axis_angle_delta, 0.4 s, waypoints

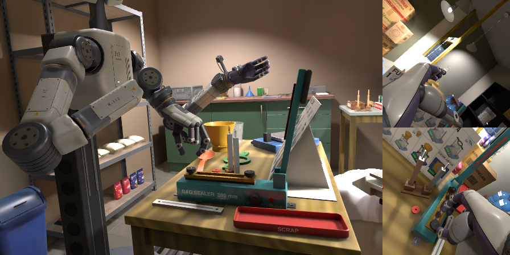R 428 -263 135, 0 0 -100, 100 -8 0, 34, tips 15 22 124, 24 72 125, 6 72 125, -10 40 66, -21 39 60. L 607 51 380, 11 -99 12, -96 -14 -22, 96, tips 15 12 123, 21 -106 124, 4 -106 125, -13 -107 122, -28 -104 102. Base. Camera 572 -985 317, -19 97 -16, 98 18 -6

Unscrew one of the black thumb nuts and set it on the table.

right position: 0.0 -0.1 -2.6; rotation: -0.01 0.02 -1.00 25.3; gripper: 3.5; thumb: 0.0 0.0 0.0; index: 0.0 0.0 0.0; middle: 0.0 0.0 0.0; ring: 0.0 0.0 0.0; little: 0.0 0.0 0.0
base: 0.0 0.0 0.0
